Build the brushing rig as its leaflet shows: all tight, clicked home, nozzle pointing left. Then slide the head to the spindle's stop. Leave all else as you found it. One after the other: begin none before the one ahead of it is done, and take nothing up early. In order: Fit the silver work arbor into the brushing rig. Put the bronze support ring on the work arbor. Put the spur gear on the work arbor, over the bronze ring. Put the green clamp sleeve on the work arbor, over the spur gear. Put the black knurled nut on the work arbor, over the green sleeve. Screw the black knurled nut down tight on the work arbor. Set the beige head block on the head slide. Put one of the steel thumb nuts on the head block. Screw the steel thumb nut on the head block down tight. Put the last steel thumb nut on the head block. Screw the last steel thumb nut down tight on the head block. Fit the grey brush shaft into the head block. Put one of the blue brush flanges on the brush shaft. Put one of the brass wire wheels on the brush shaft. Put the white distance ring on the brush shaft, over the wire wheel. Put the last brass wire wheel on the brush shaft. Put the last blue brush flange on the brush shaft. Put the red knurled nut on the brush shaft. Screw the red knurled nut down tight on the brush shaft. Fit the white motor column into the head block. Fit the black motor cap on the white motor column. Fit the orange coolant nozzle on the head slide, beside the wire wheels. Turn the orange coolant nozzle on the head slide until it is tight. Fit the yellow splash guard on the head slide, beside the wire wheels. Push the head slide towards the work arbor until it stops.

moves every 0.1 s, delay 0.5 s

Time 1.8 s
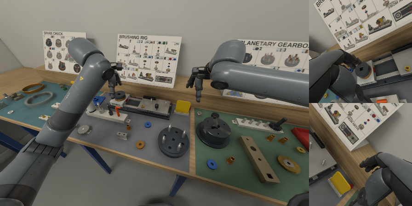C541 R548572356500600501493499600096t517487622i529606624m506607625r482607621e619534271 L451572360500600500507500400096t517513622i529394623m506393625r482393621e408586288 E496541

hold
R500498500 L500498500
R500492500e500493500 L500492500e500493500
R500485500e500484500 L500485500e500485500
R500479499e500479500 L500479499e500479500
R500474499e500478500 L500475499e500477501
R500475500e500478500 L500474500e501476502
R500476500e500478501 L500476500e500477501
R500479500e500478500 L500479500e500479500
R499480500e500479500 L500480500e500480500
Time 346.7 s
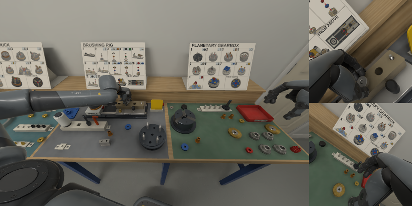C542 R611564317500600500509500600062t517507624i527586625m506586625r487540567e620525203 L455613378501600500483500401023t516474624i525433624m506435625r487460567e388543290 E515542

L500500500500538500500t499492498i500505499m500504498r500500497
L500500499500541500500t499491498i500506499r500500497
L500499499500544500500r500500497
L500500499500548500500m500503499
L500500498500553500500t499493498r500499498
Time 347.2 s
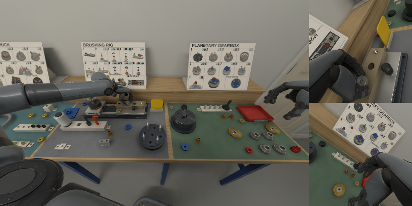C542 R611564317500600500509500600062t517507624i527586625m506586625r487540567e620525203 L455613378500600500429500429022t518473623i525434624m506435624r487460563e388541290 E515542

L499500499500556500500
L499500500500555500500t498492498m500505499r500499499
L500500501500538501500i500504499r500499499e533505525
L500500501500516501500i500503499r500499499
hold
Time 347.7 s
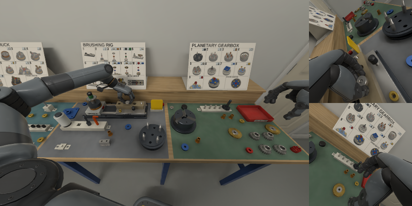C542 R611564317500600500509500600062t517507624i527586625m506586625r487540567e620525203 L455613378500600500400500502021t518472623i525434625m506435624r487460559e395549300 E515542

hold
hold
L500500500500501501500
Lt498495499i500502500m500503499
L500500500500500500500t500499500i500501500m500501500
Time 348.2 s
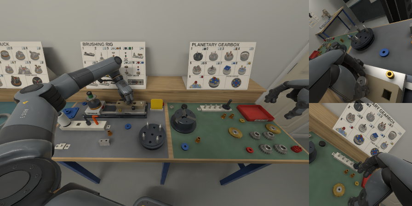C542 R611563317500600500509500600062t517507624i527586625m506586625r487540567e620525203 L454612378501600500422501562021t518473623i525435624m506435624r487458557e410554313 E515542

L500500500500491500500t500501500i500499500m500499500
L500500499500470501500t500501500i500498500m500498500
L500500499500461500500t499489498i500505499m500505498r500502509
L499499499500476499500t501475493i499512497m500512496r500502507
Lt504464485i499518494m500518492r500500503
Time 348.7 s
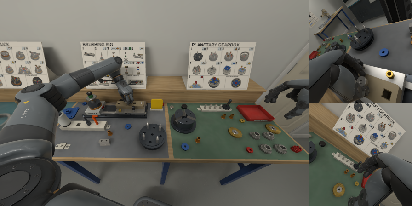C542 R611563317500600500509500600062t517507624i527586625m506586625r487540567e620525203 L454612378501600500422501562021t518473623i525435624m506435624r487458557e411554314 E515542

Li499518494m500519492r500500497
Lt505466485m500520491r500500497
L501499500501501500500r500500497
Lt505467486m500519492r500499497
Lt504474490i499513495m500515493
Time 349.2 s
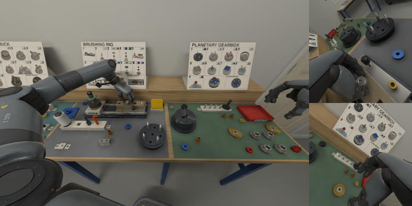C542 R611563317500600500509500600062t517507624i527586625m506586625r487540567e620525203 L455612378500600500404500526019t516471623i525436624m506434625r487460563e402552307 E515542

Lt504476491i499512496m500514494r500499498
hold
Lt504473490i499513496m500515494r500499499
L500499500500504500500t504468487i499516495m500517493
L500499500500513500500t505465484i499518493m500519491e512500510
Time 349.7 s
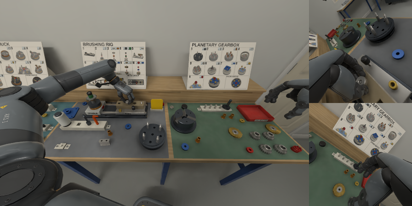C542 R611563317500600500509500600062t517507624i527586625m506586625r487540567e620525203 L455612378500600500404500527018t517471623i525437624m506435625r487459559e401552307 E515542

L500500501500521500500t504470488i499515495m500517493
L500500500500525500500t503474491i499513496m500514494r500499499
L500499500500522500500t501471488i499515494m500515493
L499500499500513501500t500467486i499517493m500516492
Lt499466485i499518493
L499499499t499466485m500517492
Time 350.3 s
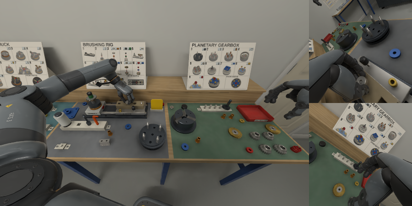C542 R611563317500600500509500600062t517507624i527586625m506586625r487540567e620526203 L455613378501600500408500539018t519471623i525436625m506436625r486457557e403553308 E515542

hold
Lt499478493i499511497m500511496
Lt500496499i500502499m500502499
L499500500500501500500t500501500i500499500m500499500
Lt500501500i500499500m500499500
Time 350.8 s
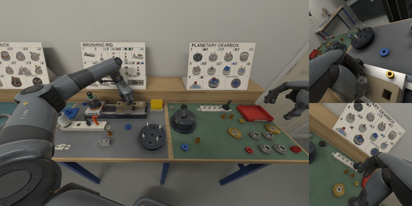C542 R611564317500600500509500600062t517507624i527586625m506586625r487540567e620525203 L454613378500600500421500561018t521471623i525436624m506437624r486457556e410555313 E515542

L499495500500500500500t500502500i500499500m500499500
L499483500t500502500i500498500m500498500
L503471500500498500500t498507500i501493500m500493499r500501503
L510463500500496500500t497507500i501492500m500492499r500501505
L520465500500490500500t496506500i500495500m500494500r500501505e499484500
L533479501500480500500r500501505
L544492501499472500500t498501500r500501505
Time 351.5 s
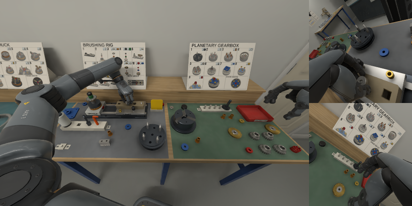C542 R611564317500600500509500600062t517507624i527586625m506586625r487540567e620525203 L454613378500600500421500561023t522473624i525434625m506434625r486457556e410555314 E515542

L549499501500469499500r500501504
L551501501500468499500r500501503
L551502501500468499500r500501502
L552501502501469499500e505493504
Re501502500 L552502502501469500500e509491505
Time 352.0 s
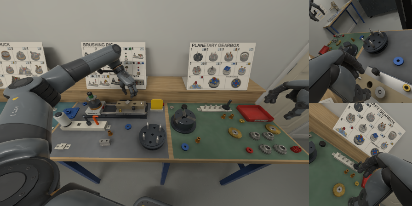C542 R611563317500600500509500600062t517507624i527586625m506586625r487540567e620525203 L463597379500600500412500547038t518480624i526426625m506426625r487458561e409548313 E515542

L553502502501468499500
L553502501501468499500
L551502502501469499500
L546507501501469499500
L540515501501472499500
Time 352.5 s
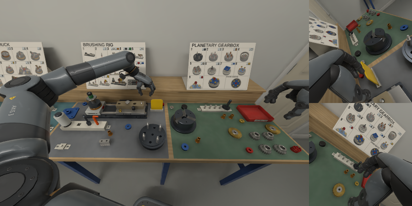C542 R611564317500600500509500600062t517507624i527586625m506586625r487540567e620525203 L489597380499600499400499491038t517481624i526426625m506426625r487460566e409547313 E515542

L532527501501481499500
L523535501501489500500
L512535501
L504526500e506511502
L500513500e502504501
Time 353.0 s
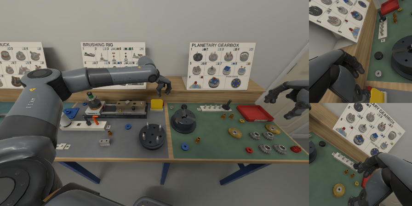C542 R611563317500600500509500600062t517507624i527586625m506586625r487540567e620526203 L516598381500600499422499438038t517481624i526426625m506426625r487460566e420544319 E515542

hold
hold
hold
L505508504
L510517507
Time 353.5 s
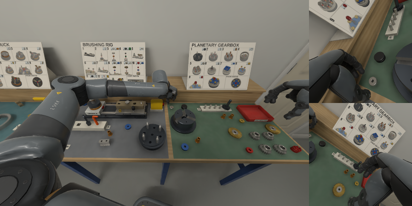C542 R611563317500600500509500600062t517507624i527586625m506586625r487540567e620526203 L526613381500600499435499424038t517481624i526426625m506426625r487460566e429552323 E515542

L512523509
L512524509501499499500
L508524506
L503521502
L500515500
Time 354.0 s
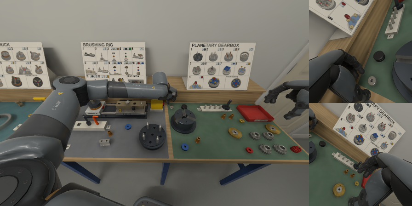C542 R611563317500600500509500600062t517507624i527586625m506586625r487540567e620526203 L527615382500600500435500424038t517481624i526426625m506426625r487460566e431553323 E515542

L499511500
L500509500
L501509500
L500506500
Lt500499500
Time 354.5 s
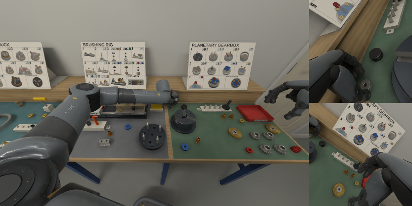C542 R611563317500600500509500600062t517507624i527586625m506586625r487540567e620526203 L532628385501600500435501424038t517481624i526426625m506426625r487460566e437561324 E515542

L499504500
Lt500499500
hold
L499501500
L499499500t500497500i500503500m500503500e500496501
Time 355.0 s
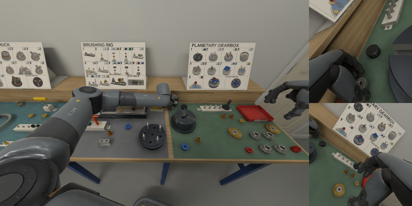C542 R611563317500600500509500600062t517507624i527586625m506586625r487540567e620526203 L532632385501600501435501424039t517481623i526426625m506426625r487460566e438563324 E515542

Lt500492500i499508500m500509500
L500499500500501500500t500489500i499511500m500512500
Lt500495499i500503499m500503499
L500499500500500500500t501486496i500506498m500506497r500500497
Lt502477493i499510497m500510496
Lt502477493i499512497m500512496r500500497
Lr500500497
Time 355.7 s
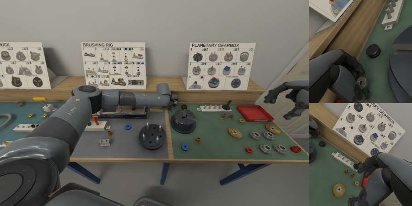C542 R611564317500600500509500600062t517507624i527586625m506586625r487540567e620526203 L532632385501600500435501424032t517478623i526429625m506429625r487460566e438562324 E515542

L500499500t503478492i499513496m500513495r500500497
L500495500r500500497
L500489500t502484496i499509498m500509497r500500497
L500483500t502485496i499508498
L500479499r500499498
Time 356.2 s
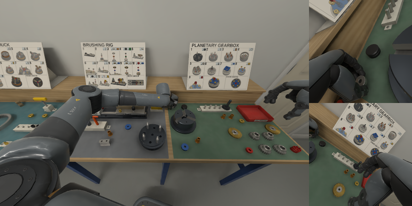C542 R611564317500600500509500600062t517507624i527586625m506586625r487540567e620526203 L532632385501600500435500424020t516470623i525435624m506434624r487460564e438562324 E515542

L499477500r500499498
L499478500
L500486500
L500495500m500508497r500499499
hold
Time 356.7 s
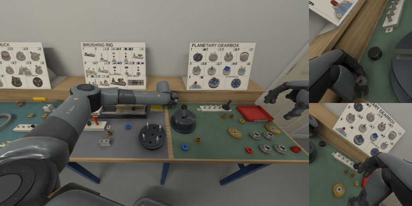C542 R611564317500600500509500600062t517507624i527586625m506586625r487540567e620526203 L532628385501600500435500424020t516471623i525435624m506434624r487460559e437560324 E515542

hold
L500488500
L499475499
L495463499t502483495m500509497r500499500e493480500
Re499499500 L490459498500501500500e488476498
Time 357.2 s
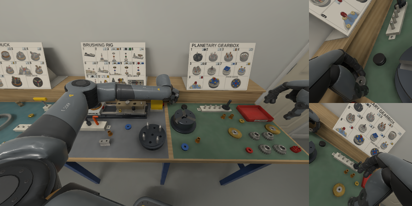C542 R611564317500600500509500600062t517507624i527586625m506586625r487540567e620526203 L532619385501600500435500424020t517471623i525435624m506435624r487458557e436556324 E515542

L478463497500505500500t502481494i499509497m500509496
L465473495500510500500
L456485494500513500500t503479493i499510496m500511495
L452496493500514500500t503476492i499511496m500512495
L451502493499514500500
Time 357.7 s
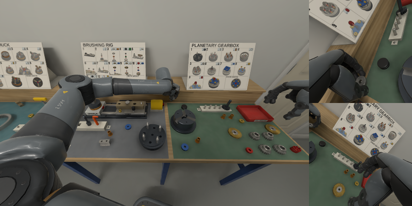C542 R611564317500600500509500600062t517507624i527586625m506586625r487540567e620526203 L531608385501600500435501424020t517471623i525435624m506434625r486457556e434552324 E515542

L451503494499514500500i499511497
L452503494500514500500e470494479
L452504493500514500500e473494479
L452506493499515500500e477499481
L456510494499515500500e482501484
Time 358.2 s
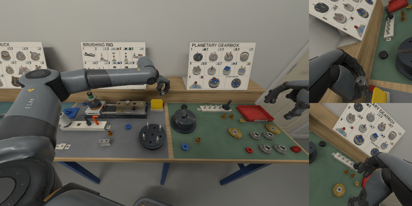C542 R611563317500600500509500600062t517507624i527586625m506586625r487540567e620525203 L510598382501600501421502438019t517471623i525436624m506435624r486457556e418544318 E515542

L468514496499509500500
L481517498
L492512499
hold
hold
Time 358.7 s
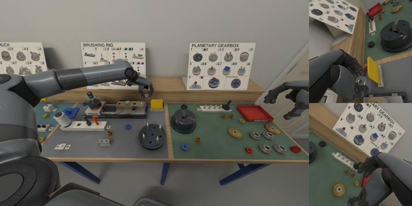C542 R611564317500600500509500600062t517507624i527586625m506586625r487540567e620525203 L485600378502600501408502461019t517471623i525436624m506435624r486457556e402543307 E515542

hold
L499506500500501500500
L499512500
L500513500
L500510500
L500508500
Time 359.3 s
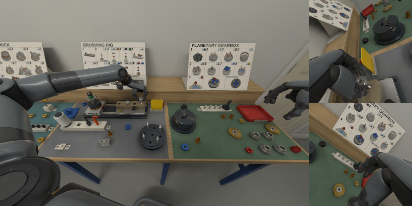C542 R611564317500600500509500600062t517507624i527586625m506586625r487540567e620525203 L478605377502600500406502466019t517471623i525436624m506435624r486457556e398544303 E515542

L500507500
L500505500
hold
hold
L499500500501520500500t503478493m500511496e508512509
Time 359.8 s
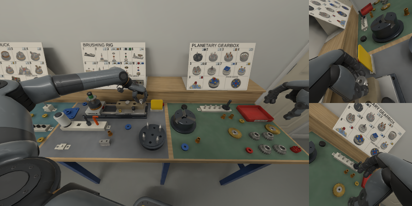C542 R611564317500600500509500600062t517507624i527586625m506586625r487540567e620525203 L478610377502600500406502467019t517471623i525436624m506435624r486457556e398546303 E515542

L499500500501541500500t503480493i499510497m500510496
L499500501500552500500t502482494i499510497
L500500501500553500500t502483494i499509497m500509496
L500500501500553500500t501484495
L501500501500551501500m500509497e553504526
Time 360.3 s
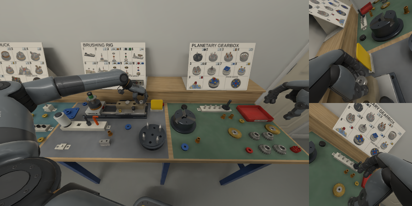C542 R611564317500600500509500600062t517507624i527586625m506586625r487540567e620525203 L478612378502600500406502467019t517471623i525435624m506435624r486457556e398546304 E515542

L501500500500533501500
L501500500500513501500i499508498
hold
hold
L500499499t501487496i500506498m500506497
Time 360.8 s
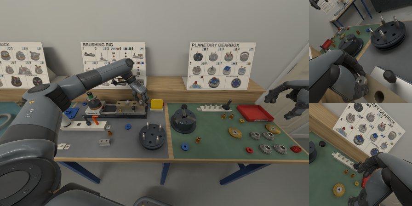C542 R611563317500600500509500600062t517507624i527586625m506586625r487540567e620525203 L477612378502600500414502552020t517471623i525435624m506434624r486457556e416556317 E515542

L501499499501495501500t500495499i500502499m500503499
L501499499501476501500t500501500i500499500m500499500e473493489
L501498499501456500500t500501500i500499500
L500498499500446499500t500501500i500498500m500497500
L500499500500444499500t501501500i500498500m500497500
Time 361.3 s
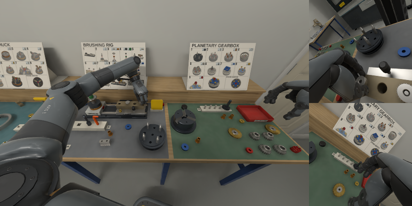C542 R611564317500600500509500600062t517507624i527586625m506586625r487540567e620525203 L478612378501600499433502574020t517471623i525435624m506435624r486457556e426556321 E515542

L501500500500448499500t501504500i501495500m500495500r500501501e465480473
L501500500500453499500t500508500i501491500m500492500r500501505
L500499500500456499500r500503506
L500500500500459499500r500502507e487485485
L500500500501462499500r500501505
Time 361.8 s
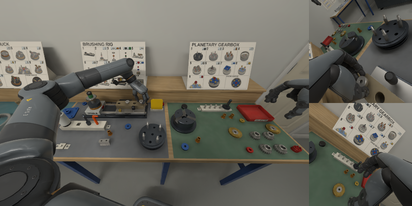C542 R611563317500600500509500600062t517507624i527586625m506586625r487540567e620525203 L478611378500600500404500529024t517474623i525434624m506433624r486457556e410552314 E515542

L501499500501462500500r500500504e495496494
L501500501500461500500
L501499502501460500500
L500500501501455500500e507508509
L500500501501448500500
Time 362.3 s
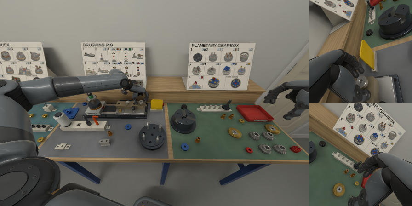C542 R611564317500600500509500600062t517507624i527586625m506586625r487540567e620525203 L478612378500600499416499446041t517482623i526424624m506424624r487460563e397544302 E515542

L501499501501445500500
L500499501500444500500e533511528
L500499501500444501500
L499500501499444501500
Re500500501 L500500500499444501500e545509524
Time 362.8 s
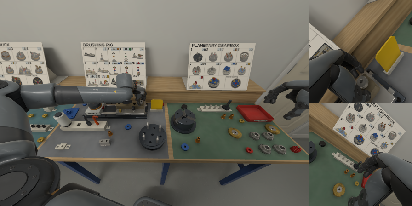C542 R611563317500600500509500600062t517507624i527586625m506586625r487540567e620525203 L478612378501600499475499403042t517482623i526424624m506424624r487460566e398545303 E515542

Re500500501 L500500499499445501500e546493521
L500499499499461501500e534486513
L500498499499482501500
hold
hold
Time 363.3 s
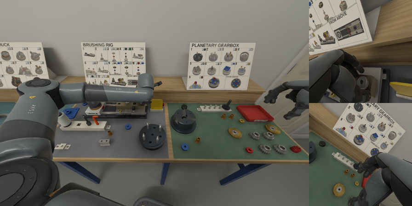C542 R611563317500600500509500600062t517507624i527586625m506586625r487540567e620525203 L478612378502600501562499422042t517482623i526424624m506424624r487460567e415552316 E515542

hold
hold
L501500501500501500500t500496500i500503500m500503500
L501499501500502500500t500491500i499509500m500509500e501493500
Lt500488500i499511500m500512500e501492500
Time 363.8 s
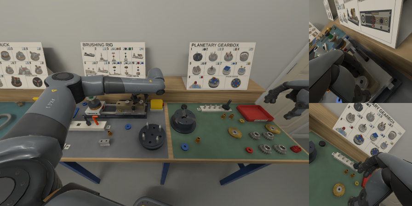C542 R611563317500600500509500600062t517507624i527586625m506586625r487540567e620525203 L478611378501600500597499478042t517482623i526424624m506424624r487460567e427549322 E515542

L500499500500503500500t500494500i499507500m500507500e501491500
L500501500500522500500t500497499i500499500m500500499e487492495
L500500500501543500500t501493498i500500499m500500499r500500497
L499500499501553500500t501488497i500503499m500504498
L499500499500555500500t501488497r500500497
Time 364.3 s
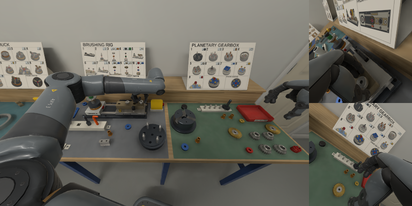C542 R611563317500600500509500600062t517507624i527586625m506586625r487540567e620525203 L478612378501600500597499477038t517480623i526425624m506426624r487460567e428548322 E515542

L498500500500557500500t500487496i500505499m500506498r500500497
L498500500501557500500t499487496m500507498r500500497
L498500500501556500500r500500497e466491471
L498500500501555499500r500500497
L498500501500549499500t499487497
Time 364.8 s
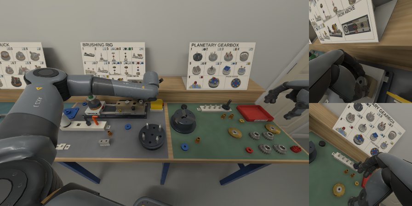C542 R611564317500600500509500600062t517507624i527586625m506586625r487540567e620525203 L478611378501600500572500431022t518472623i525434624m506433624r487460564e417544318 E515542

L498500501500543499500r500499498
L498500501500540500500
L498500502500537500500
L498501502500535499500r500499499
L499500502501534499500
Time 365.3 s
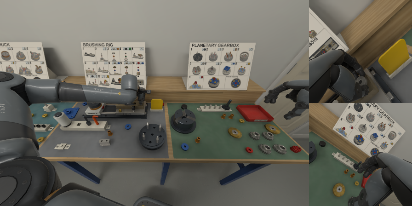C542 R611563317500600500509500600062t517507624i527586625m506586625r487540567e620525203 L479612378500600500487500401020t519471623i525435623m506434624r487460560e399540304 E515542

L499500502500537500500e508519512
L500500502500542500500e513530518
L500500502500547499500
L500500502500552499500t498488496r500499499
L500500501500555500500
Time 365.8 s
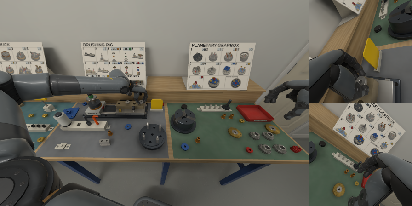C542 R611563317500600500509500600062t517507624i527586625m506586625r487540567e620525203 L478611378500600500418500442020t518471623i525435623m506434624r487458558e398537303 E515542

L501500501500557500500e551511530
L502500501499548500500
L502500500499527501500
hold
L502500499500501500500
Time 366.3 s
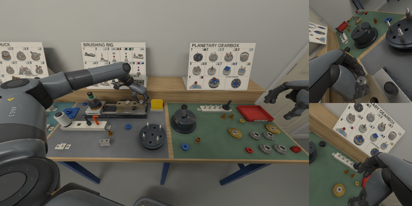C542 R611563317500600500509500600062t517507624i527586625m506586625r487540567e620525203 L478612378500600501400500508020t518470623i525435624m506433624r487458557e408549312 E515542

hold
Lt499493499i500502500m500504499
Lt500499500i500501500m500501500
L502500500500491500500t500501500i500499500m500499500
L502501500500469500500t500501500i500498500m500498500
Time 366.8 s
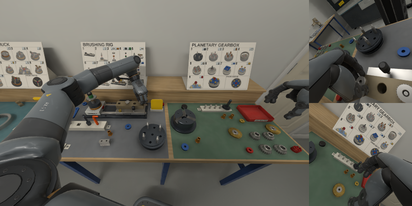C542 R611563317500600500509500600062t517507624i527586625m506586625r487540567e620525203 L477612378500600500433500574020t517471623i525435623m506433624r486457556e425552321 E515542

L501500500499452500500t500501500i500497500m500497500e456491479
Re501501500 L500499499499445499500t500501500i500497500m500497500
L501499498500446499500t500503499i500497500m500497500
L501500498500451499500e468480473
L501499500500454499500t500503500m500498500r500502504
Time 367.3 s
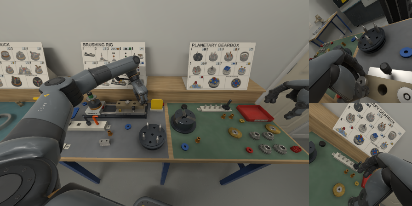C542 R611563317500600500509500600062t517507624i527586625m506586625r487540567e620525203 L477612378500600501425500566023t518473623i525434624m506433624r486457556e423552320 E515542

L501500501500458499500t500503501i500498501r500503506e485481483
L501500500500462499500i500498501m500499500r500502507
L501499500500464499500m500499500r500501506
L501499500501464499500i500499500r500500504e496497495
L501500501501463500500i500499500
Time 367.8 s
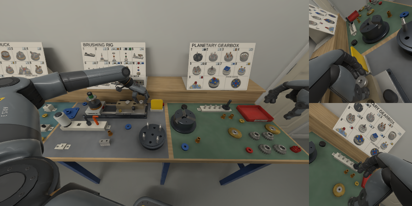C542 R611563317500600500509500600062t517507624i527586625m506586625r487540567e620526203 L478612378499600500401499487030t517476623i526430624m506429624r486457556e403545308 E515542

L501500501501462500500r500500501
L501500501500457500500r500500501
L501499501500450500500e517507518
L500500501500445500500
L500500501500444500500
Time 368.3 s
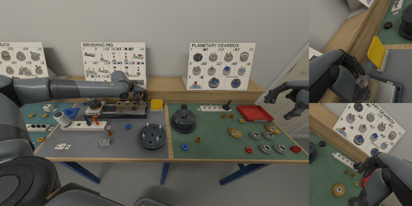C542 R611564317500600500509500600062t517507624i527586625m506586625r487540567e620526203 L478612378500600500439500421035t517479624i526428625m506427624r487460566e397540301 E515542

L500500501500444500500e540510529
L500500501499444501500t500499500i500501500
L500500500499443501500t500495500i500505500m500506500e544509524
L500500499499444501500m500510500e545503520
L500500499499459501500t500495500i500505500m500505500e534497513
